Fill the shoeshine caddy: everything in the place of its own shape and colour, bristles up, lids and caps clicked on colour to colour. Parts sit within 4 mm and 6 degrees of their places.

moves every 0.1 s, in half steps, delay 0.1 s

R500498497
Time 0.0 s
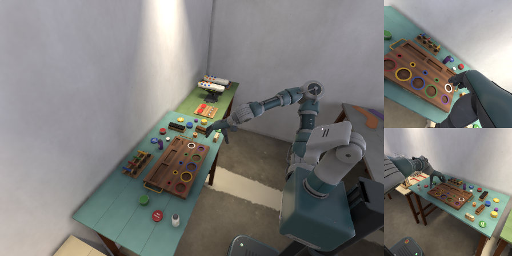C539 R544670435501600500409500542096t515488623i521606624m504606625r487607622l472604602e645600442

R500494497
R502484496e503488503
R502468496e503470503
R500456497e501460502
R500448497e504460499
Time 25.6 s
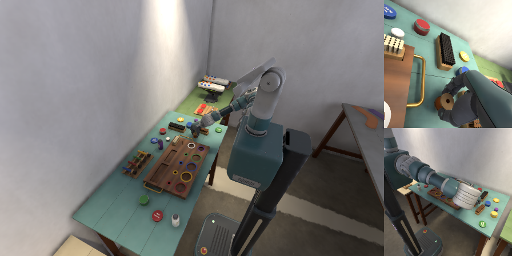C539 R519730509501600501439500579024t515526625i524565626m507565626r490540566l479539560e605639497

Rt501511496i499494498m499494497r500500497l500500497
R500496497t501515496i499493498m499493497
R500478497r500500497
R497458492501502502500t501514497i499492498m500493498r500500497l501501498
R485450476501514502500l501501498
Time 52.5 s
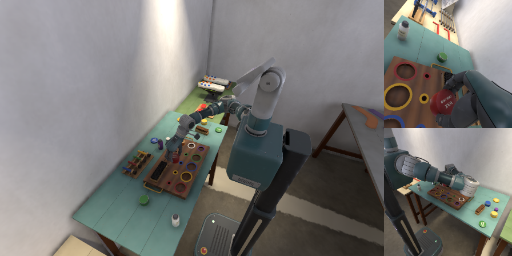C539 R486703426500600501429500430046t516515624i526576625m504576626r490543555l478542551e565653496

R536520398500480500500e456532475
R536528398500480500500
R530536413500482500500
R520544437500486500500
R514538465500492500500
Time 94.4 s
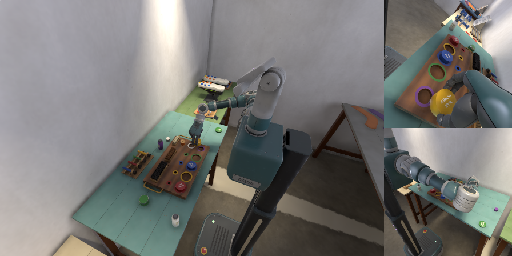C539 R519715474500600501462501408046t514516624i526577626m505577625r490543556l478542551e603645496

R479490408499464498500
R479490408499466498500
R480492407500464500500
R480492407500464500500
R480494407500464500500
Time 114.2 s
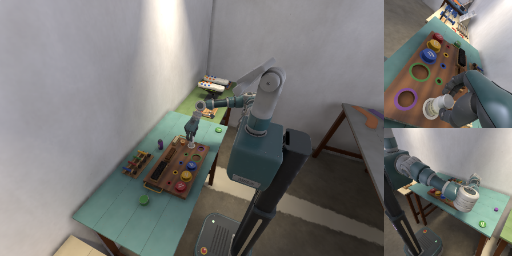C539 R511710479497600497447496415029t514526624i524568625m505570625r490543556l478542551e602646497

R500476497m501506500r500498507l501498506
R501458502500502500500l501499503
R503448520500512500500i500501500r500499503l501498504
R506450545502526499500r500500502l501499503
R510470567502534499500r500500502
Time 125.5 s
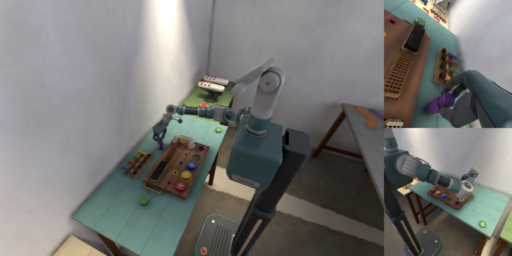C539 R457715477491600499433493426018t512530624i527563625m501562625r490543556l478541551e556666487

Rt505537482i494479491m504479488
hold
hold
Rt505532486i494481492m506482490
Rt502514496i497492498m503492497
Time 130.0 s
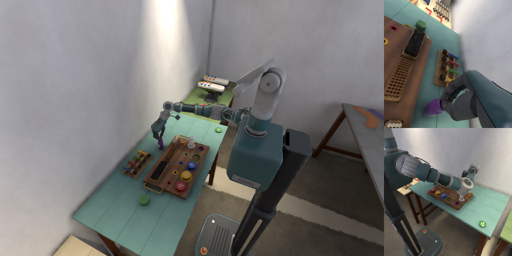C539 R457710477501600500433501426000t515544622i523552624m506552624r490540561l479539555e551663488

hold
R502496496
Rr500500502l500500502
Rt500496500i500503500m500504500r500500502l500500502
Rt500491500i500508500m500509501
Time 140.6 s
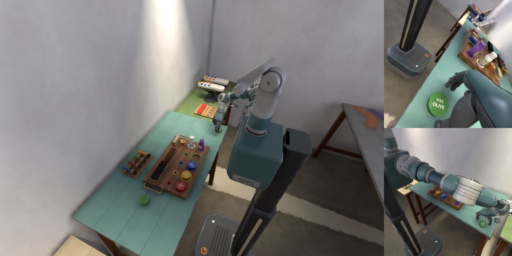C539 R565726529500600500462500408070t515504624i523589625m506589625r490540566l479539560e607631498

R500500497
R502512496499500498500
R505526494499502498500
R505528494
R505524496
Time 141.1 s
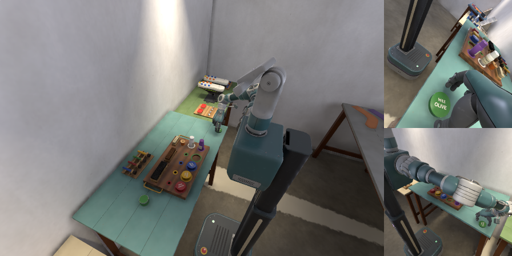C539 R565729529500600500462500408070t515504624i523589625m506589625r490540566l479539560e606633498

R502514496
hold
hold
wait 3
R502496499
hold
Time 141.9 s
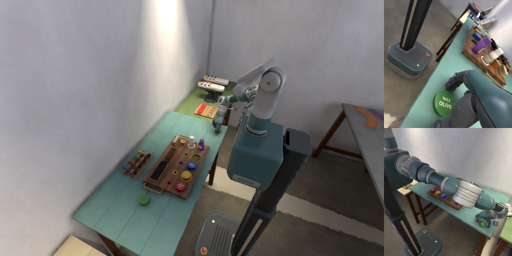C539 R566732529500600500461500408070t515504624i523589625m506589625r490540566l479539560e606636498

hold
hold
Rt500506500i500494500m500494500
Rt500512500i500488500m500489500
Rt500512500i500488500m500488500
Rt500503500i500499500m500499500
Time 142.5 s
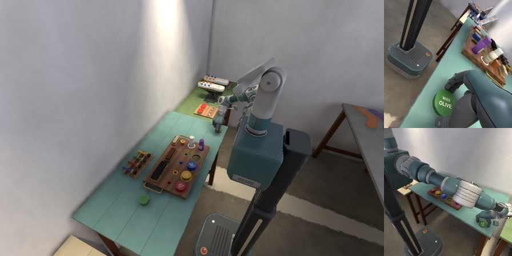C539 R566732529500600500461500408055t515511624i523581625m506582626r490540566l479539560e606636498

Rt501511499i500496500m500496499r500501499l500500499
Rt502522497i499491499m500491498r500500497l500500497
Rt502529494i499485498m500485496l501500497
Rt502526494r500500497
R501488494t502528493i499484497m500484496r500500497l501501498
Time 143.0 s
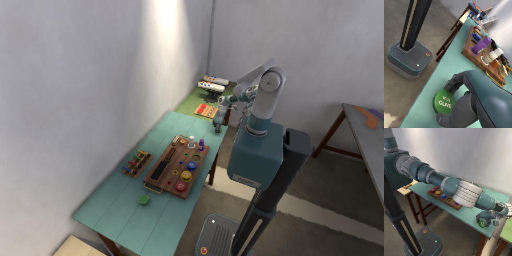C539 R566732529500600500461500408047t515517624i524578625m506579625r490540563l479539557e606636498

R501466494l500500498
R496442491500498500500t502525493i498485497m500486496r500500497l500500498
R486416481500496500500t502520496i498491499m500491499r500500497l500500498
R471408462500496500500t502514497i499494499m500494499l500501498
R460416443500494500500t502510498i499497500m500496500r500501497l500501498
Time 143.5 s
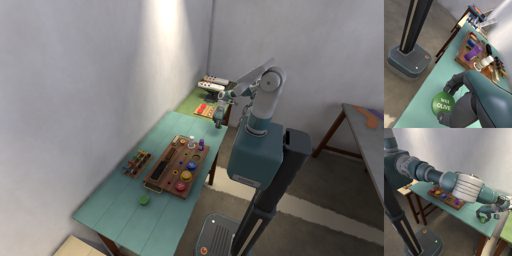C539 R564718526501600501463501407040t515520624i524574625m506575624r491540559l479540554e609626497

R449434428498494501500t501507499i499498500m500497500l500501498
R441448422498496501500t501505499i499498500m500498500r499501499
R436462418500496500500t500504500i500498500m500499500r499502500
R434470415500494500500t500503500i500499500r499501502l500500501
R433478410498494501500t500502500r500500503l500499502
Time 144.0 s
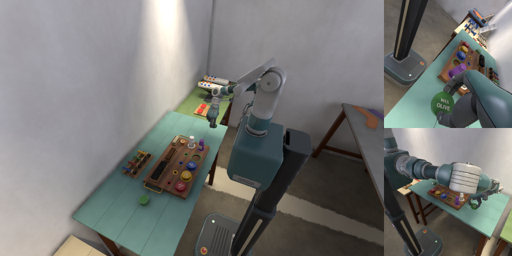C539 R548703506501600501468501405042t515519624i524575626m506576625r490542557l478541552e613614495

R433484410498496501500t500501500m500499500r500499503l501499503
R434488412498496501500r500499503l501499503
R434492412498494501500r500500503l501499503
R433496410500494500500
R433498410500496500500t500499500i500501500r500499505l500499504
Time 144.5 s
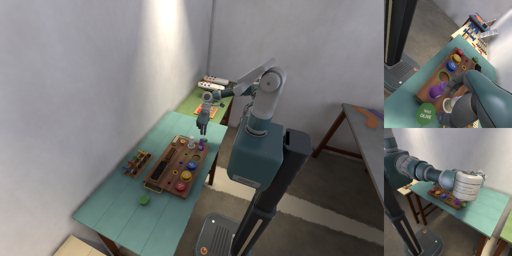C539 R530700483501600500473500404040t515519624i524574625m506575625r490541562l479539556e609623497

R431498412498496501500m500501500r500499503e450574507
R433500410498494501500r500499503l500500502
R432502409501494502500r500500501l500500501
R433504410500496500500
R433502410500496500500
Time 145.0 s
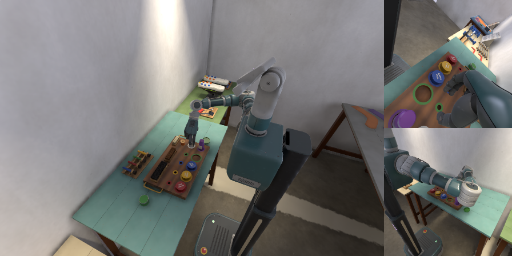C539 R511700459500600500478501403042t515519624i524575625m506576625r490540566l478539559e594644499

R434502412500494500500
R433502410
R433502410498496501500
R434502409498494501500e406536468
R434502412501494502500
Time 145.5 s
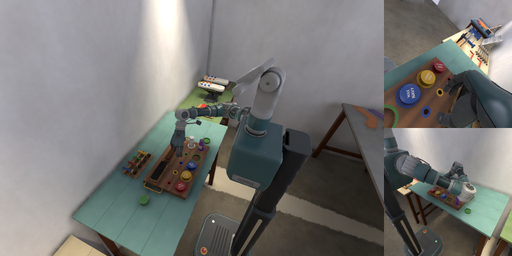C539 R492701435501600500482500402042t515519624i524575625m506576625r490540566l478539560e569661493

R433504410501494502500
R434504409
R434506412498496501500
R434508412498494501500
R434512412498494501500
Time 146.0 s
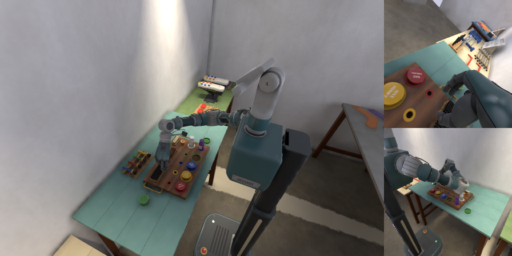C539 R473703412501600500487500401042t515519624i524575625m506576625r490540566l478539560e543668480

R433514410501496502500
R434518412501496502500
R437522412500494503500
R438530417498494501500
R440542420500496500500
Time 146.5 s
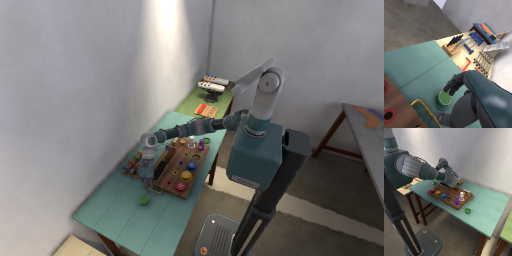C539 R455708389500600500493500400042t515519624i524575625m506576625r490540566l478539560e522670460

R451552432501496502500
R469556456500496503500
R484546479
R497522492
hold
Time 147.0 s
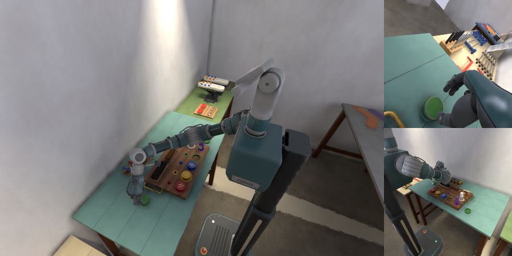C539 R445720376500600500496500400042t515519624i524575625m506576625r490540566l478539560e513671441

hold
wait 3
R501500502
hold
R502500499
hold
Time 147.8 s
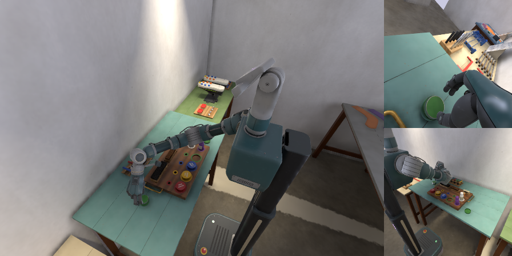C539 R445720376500600500495500400042t515519624i524575625m506576625r490540566l478539560e513671441

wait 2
Rt499496501i499505501m500495498
Rt499487502i497515502m499480487
Rt500478500i495521500m499473471
Rt501475498i495523498m500474456
Rt500481497i494517497m501486467
hold
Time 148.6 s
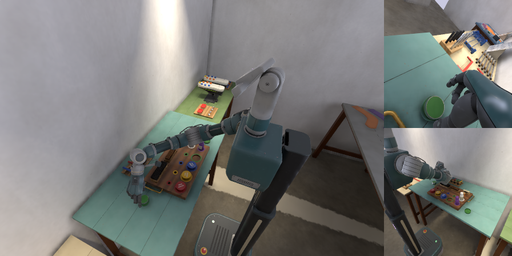C539 R445720376500600500495500400059t515498625i519596626m505548596r490540566l478539560e513671441

Rt500496499m500499494
Rm500500495
Rm500501496
R503498500t500502501i500492502
R508482507501500502500t500508501i500485502
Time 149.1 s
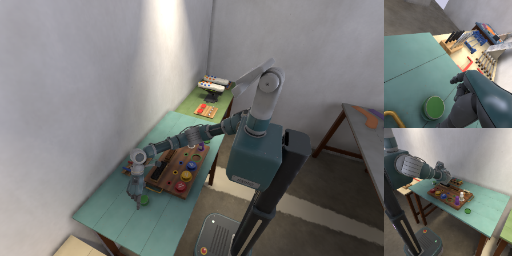C539 R445720376500600500495500400072t515488623i515606623m506543575r490540566l478539560e513671441

R518464517502502506500t500512501i500484501e509492538
R534458539502504513500t500514501i500494500
R554462562505504516500i500496500
R566470578505506516500
R571478584503506518500t500502498
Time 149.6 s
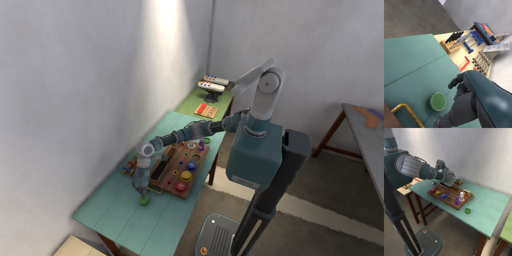C539 R452713385492600503493502400049t515503626i515591625m506544575r490540566l478539560e520671455

R572484583504506519500t500501500i500492500m500500499
R571486582506506518500t500500499i500499500
R570486580506506518500t500501500
R571488582506506518500
R571486582506506518500i500502500m500500501
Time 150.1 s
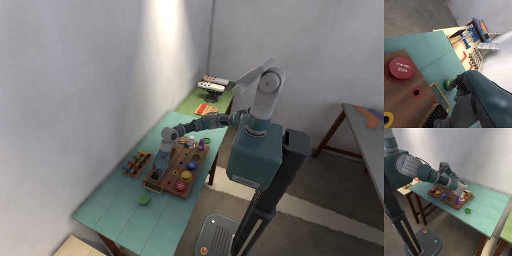C539 R470708408474596507487504401045t515505624i515586625m506544574r490540566l478539560e545672479

R571486582506506518500
R571488582506504518500
R571488582506504518500
R570488583504506519500
R568488581504506519500
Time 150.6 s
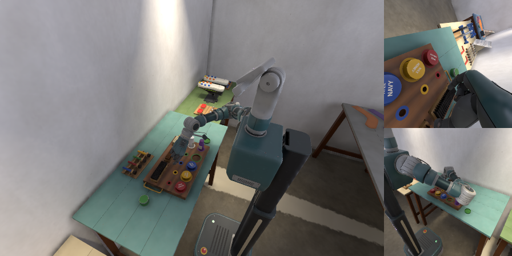C539 R489704431458590514481506402045t515506625i515588625m506544575r490540566l478539560e578660494

R570488583506506518500
R570488580505506516500
R563488570505506516500
R553490560504504515500
R546492555504504512500
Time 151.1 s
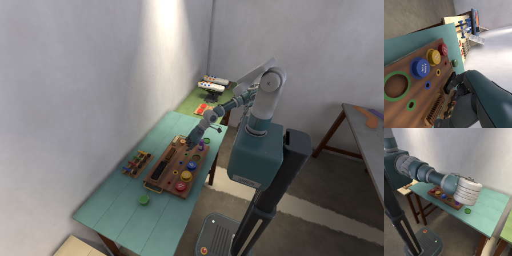C539 R507700454444581519474505404045t515506625i515588625m506544575r490540566l478539560e607629498

R542492553504504512500e543432478
R540492550504504512500e550462473
R538492547504504512500e553482470
R544492549504504512500e562490463
R552490559505504514500e577500452
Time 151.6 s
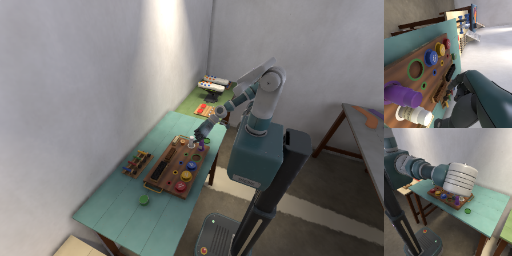C539 R519698469437574524469505405045t515506625i515588625m506544575r490540566l478539560e620612492

R560490570505504516500e582516443
R566494575504504519500e580536437
R565506576504506519500e575558436
R554530565505506516500
R544550552505504514500
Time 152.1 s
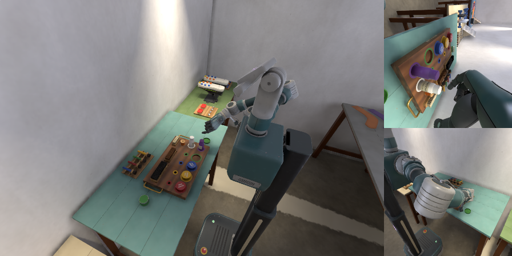C539 R535696489427562530464503407045t515506625i515588625m506544575r490540566l478539560e641619476

R530566537505504514500e532624446
R517576520505506514500e521648434
R508580507502506513500e503648430
R503576500504504512500e486648421
R499568498503504510500e471642414
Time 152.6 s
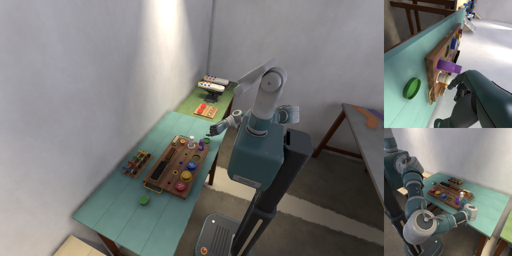C539 R542714497421550536460501409045t515506625i515588625m506544575r490540566l478539560e647651461

R498540497e474590445
R496514498
R498500501
hold
hold
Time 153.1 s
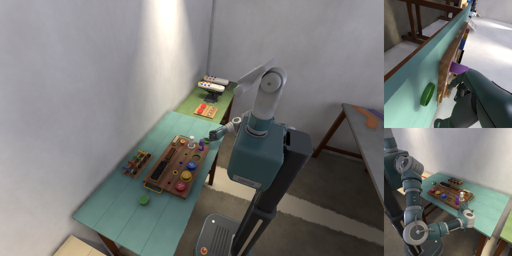C539 R542723497419545537458501409045t515506625i515588625m506544575r490540566l478539560e643670449

hold
hold
R496498498
hold
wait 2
R497506500499486498500e482516509
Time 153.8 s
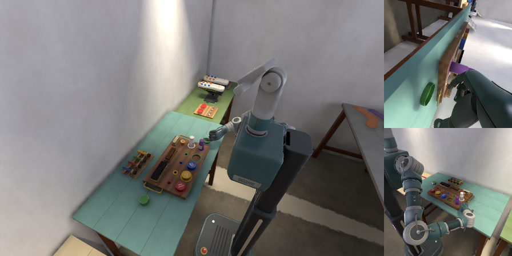C539 R542723497419546537458501409045t515506625i515588625m506544575r490540566l478539560e643670449

R497514500499474496500e463532518
R494516502499470496500e456540521
R494516502498470494500e451542522
R496516501498468494500e444542522
R496518501498470494500e442540519
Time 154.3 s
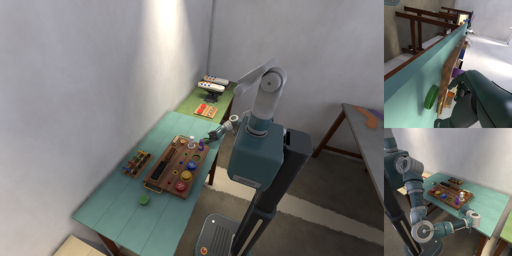C539 R541726497415548519478501402045t515506625i515588625m506544575r490540566l478539560e635678452

R496520498499482496500e456532508
R498522497e473522498
R500520497e482516496
R500516497500500500500e486512498
R499510498
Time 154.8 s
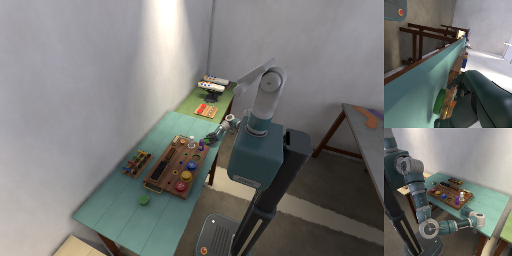C539 R540732497414551507492500400045t515506625i515588625m506544575r490540566l478539560e625685453

hold
hold
hold
Rt500505500i500494500
Rt500510500i500488500
Rt500511500
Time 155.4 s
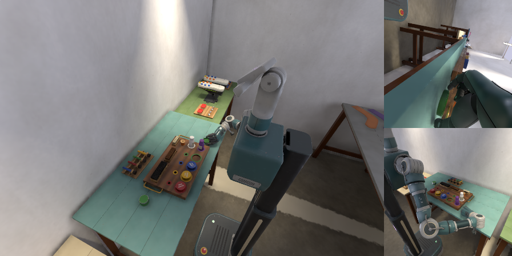C539 R540733497414551507492500400042t515508625i515585625m506544575r490540566l478539560e624686453

Rt500503500i500497500m500500499
Rt500507499i500493499m500500497r500500498l501501498
Rt500512498i501487498r500500497
R499490498t500513498m500500497l501501497
R500472500499502498500t501515498i502485498m500500497r500500497e510488507
R500466500491506494500m500500497r500500497l500500498e518478517
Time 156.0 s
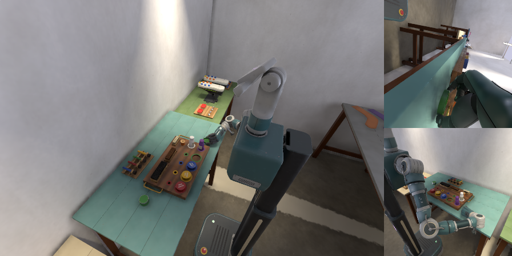C539 R540733497414551507492500400032t515514624i515579625m506544572r490540564l479540557e624686453

R497474500478512491500i501484498m500500497l500500498e512480519
R497484500470516487500m500500497r500500497l500500498
R497488502469518486500
R497488502471516484500i502485498m500500497r500501497l500501498
R497486502469516486500
